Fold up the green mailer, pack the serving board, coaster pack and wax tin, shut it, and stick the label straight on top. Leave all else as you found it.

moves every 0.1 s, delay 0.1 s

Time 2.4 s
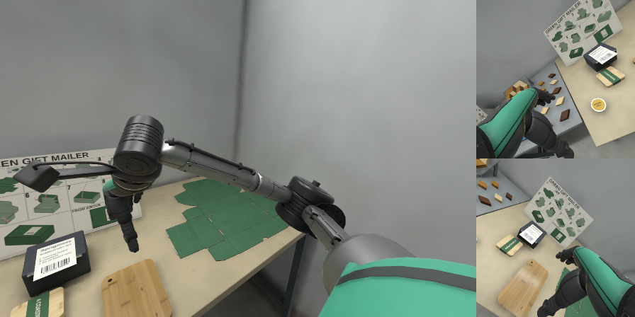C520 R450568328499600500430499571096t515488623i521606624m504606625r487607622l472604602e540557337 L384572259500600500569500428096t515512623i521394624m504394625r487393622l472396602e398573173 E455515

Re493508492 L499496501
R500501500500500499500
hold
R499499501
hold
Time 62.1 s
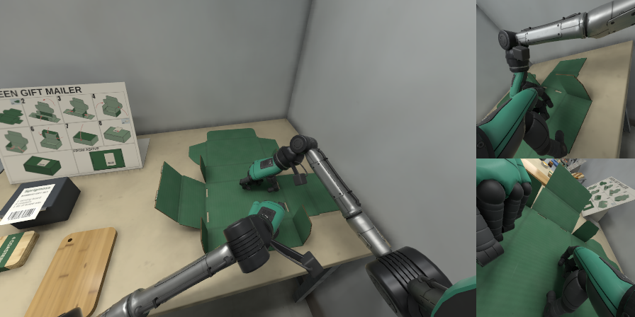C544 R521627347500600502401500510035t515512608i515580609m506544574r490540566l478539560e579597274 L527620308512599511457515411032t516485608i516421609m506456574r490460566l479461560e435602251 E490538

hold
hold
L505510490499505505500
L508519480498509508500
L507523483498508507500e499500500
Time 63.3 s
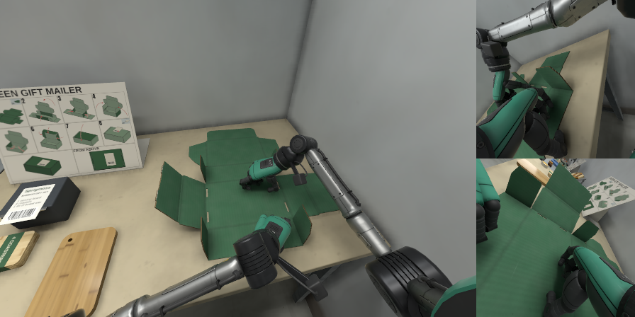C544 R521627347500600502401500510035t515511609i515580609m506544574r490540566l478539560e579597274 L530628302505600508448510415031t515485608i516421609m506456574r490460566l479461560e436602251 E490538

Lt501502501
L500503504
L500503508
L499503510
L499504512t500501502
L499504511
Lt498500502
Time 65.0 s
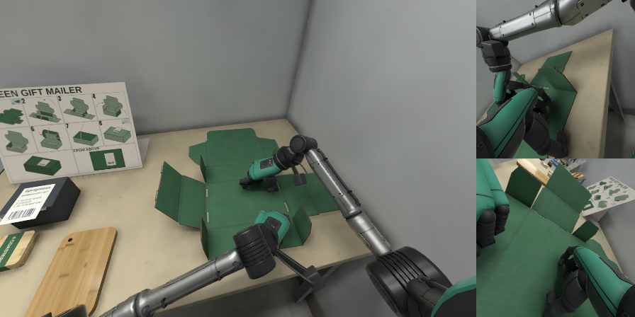C544 R521627348500600502401500510035t515512609i515580609m506544574r490540566l478539560e578597274 L529627305505600508448509415034t517488610i516421609m506456574r490460566l479461560e436602253 E490538

L498485510500498499500t493495498
L497485512499495499500t493494498
L497489511t493493497
Ri500500501 L498495509499498500500t492493497
Lt492492496
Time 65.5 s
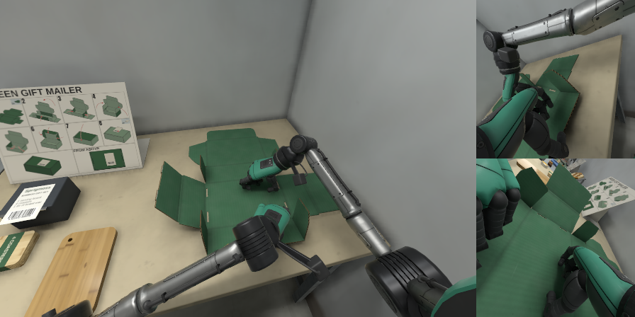C544 R521627348500600502401500510035t515512609i515580609m506544574r490540566l478539560e578597274 L529621306506600507452509413034t518488610i516421609m506456574r490460566l479461560e438601254 E490538

hold
Lt492492496
Lt491492496
L498499509500499500500
L495494513498494498500
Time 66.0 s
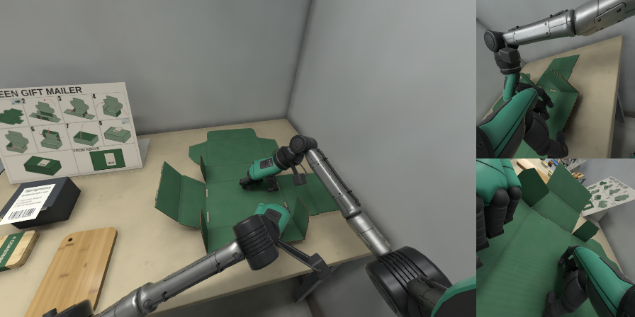C544 R521627348500600502401500510035t515512609i515580609m506544574r490540566l478539560e578597275 L529621306506600506452509412033t517486609i516421609m506456574r490460566l479461560e438601254 E490538

L492488517497489496500t491492496
L490486521496486495500
L489488523495485495500t491493496
L489492525495484495500
L488497526496484495500e504500503
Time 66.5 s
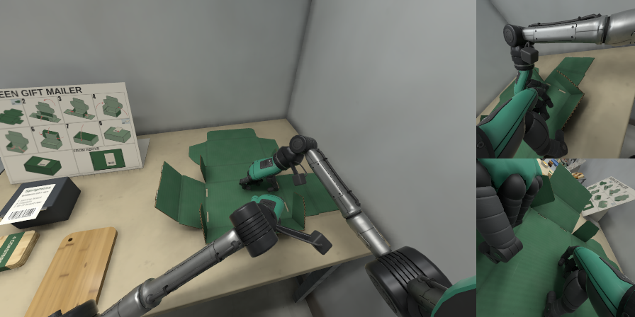C544 R521627348500600502401500510035t515512609i515580609m506544574r490540566l478539560e578597275 L527615310512599502469506405030t516484607i516421609m506456574r490460566l479461560e441602254 E490538

L487502526498484494500e501500500
Ri500499501 L487506527499484494500t491496498
L487510529499486495500t491496499
L487514528500488496500t491497499
L493509520501493497500t495499500
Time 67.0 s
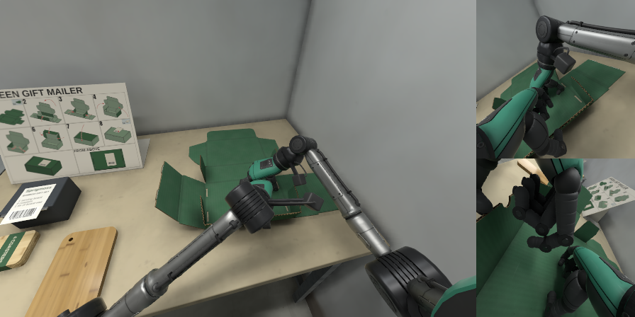C544 R521627348500600502401500510035t514512608i516579609m506544574r490540566l478539560e578597275 L522613321522597502497502400028t510482606i516421609m506456574r490460566l479461560e444602254 E490538

hold
Lt500501501
Lt501501501
Ri500501502 Lt503501501
Lt504501501
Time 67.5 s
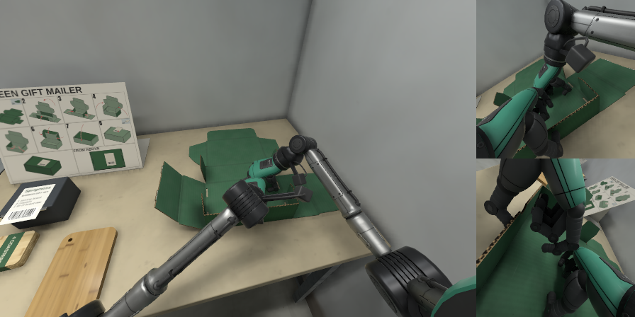C544 R521627347501600502400500510035t514511608i516579609m506544574r490540566l478539560e578597274 L521614323524597504502504400030t509483607i516421609m506456574r490460566l479461560e444602254 E490538

L501501503499501500500t505501501i501505499
L501501502498501500500
L501501501497501500500t503501500
L501501500496501500500i501505500
L501502500496501500500i500505500
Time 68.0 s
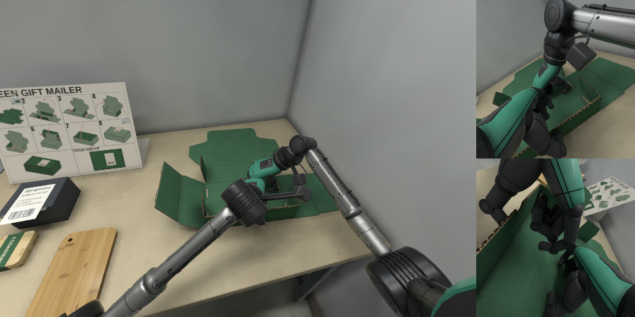C544 R521627347501600502400500510035t514511608i516579609m506544574r490540566l478539560e579597274 L521614322524597502501502400030t514486608i516425608m506456574r490460566l479461560e444602254 E490538

Ri499502502 L501501501496500500500i501505500
L501501501496500500500i501505500
L501501501496501500500i500505500
L500501501496501500500i500505500
L500501500496501500500i500505500
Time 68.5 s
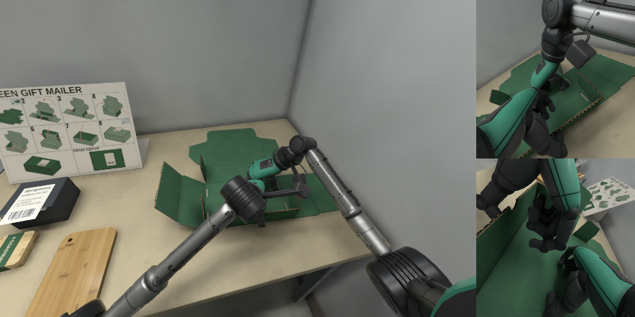C544 R521627347500600502400500510035t514511608i516579609m506544574r490540566l478539560e579597274 L521615321524597495499496400027t515486608i518433608m506456574r490460566l479461560e445602254 E490538

L500501500496501500500t500499500i501505500
L501501500496501500500i501506500
Ri499502502 L500501500496501500500i501506500
L500502500496501500500t499500500i500506500
Ri499503502 Li500506499
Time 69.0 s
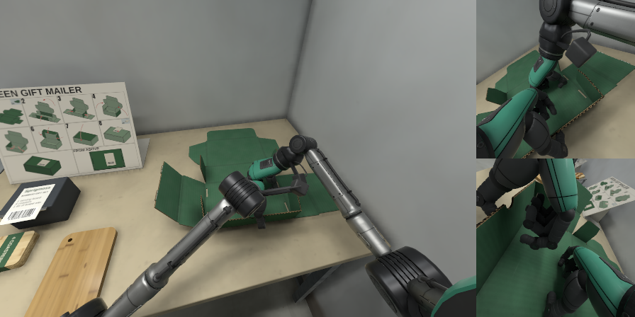C544 R521627347500600502400500510035t514511608i516579609m506544574r490540566l478539560e579597274 L521615319524596489498490401023t516486609i518441608m506456574r490460566l479461560e445602254 E490538

L501501502498500500500i500506499
Lt499497500i500502499
Lt500492499i501504497m500500498r500499498l500500498
Lt500485498i502508494m500500497r500500497l501500497
Lt501483496i503511492m500500497r500500497
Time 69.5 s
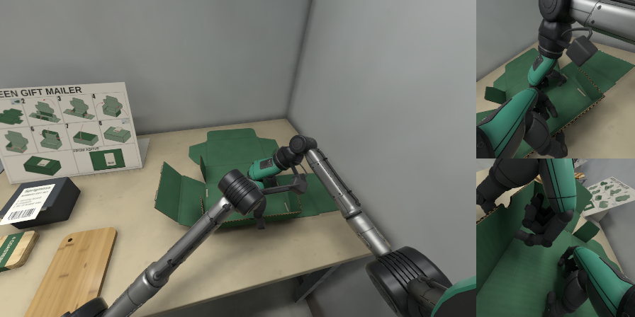C544 R521627347500600502400500510035t514511608i516579609m506544574r490540566l478539560e579597274 L521616319524596487497487401017t516485609i519447607m506457574r490460566l479461559e446602255 E490538

Li502508495m500500497r500500497l501499497
L501502503t502483492i502511496m500500497r500500497
Lt502485492i501508498m500500497r500500497l500500498
Ri499503503 Lm500500497r500500497l500500498
Li502509495m500500497l500500498
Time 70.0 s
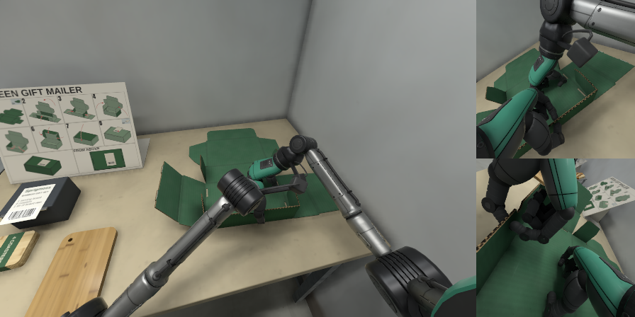C544 R521627347500600502400500510035t514511608i516579609m506544574r490540566l478539560e579597275 L521615319524596487497487401000t517470609i521456602m506456569r490460561l479460555e446602255 E490538

Lm500500497r500499497l500499498
L501508504497501500500m500500497l500499498
R505519499498500500500 L501510505495501500500
Ri499504502 L501511505494500500500m500499498r499499499l500499499
L501511505494500500500
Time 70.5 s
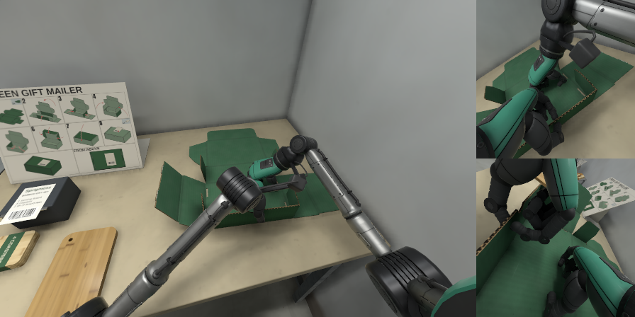C544 R521627348500600502400500509035t514511609i516579609m506544574r490540566l478539560e579597275 L521615319525595484497484401000t517469609i521455602m506456564r491459557l479459552e447601256 E490538

L501512504
L501513504t502487490i502509497r500499499
R504519499 L501514503
L501514503
hold
L501513503
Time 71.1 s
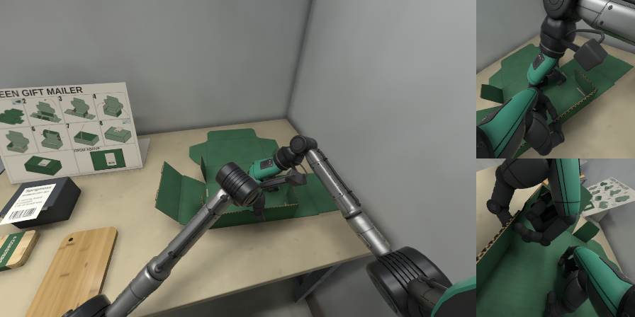C544 R521627348500600502400500510035t514511609i516579609m506544574r490540566l478539560e579597275 L521616320527594481497481402000t517469608i521456601m506455563r490458556l478458551e447601256 E490538

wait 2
R505497500497501500500
R506476502
R507458511499500501500t501499500
R509451519500497501500t498507500i500498499 L501512501
R513452525500495501500t498508499i501497498 L501511501
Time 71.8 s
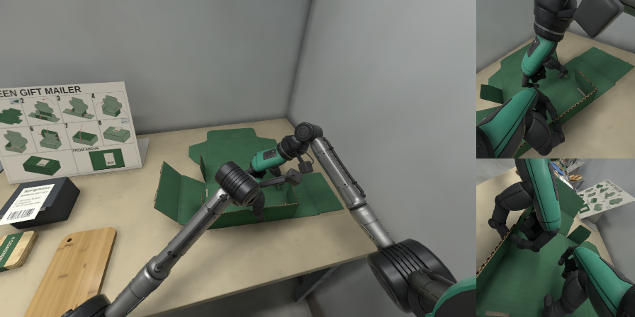C544 R524613350500600500400500509040t517508609i515582611m506544574r490540566l478539560e579593280 L520615319526594480497480402000t518469608i521456600m506455563r490458556l478458551e447601255 E490538

R513456526499494500500t499506499
R509472518499496500500
Ri500499500
Rt500501500
R501501502
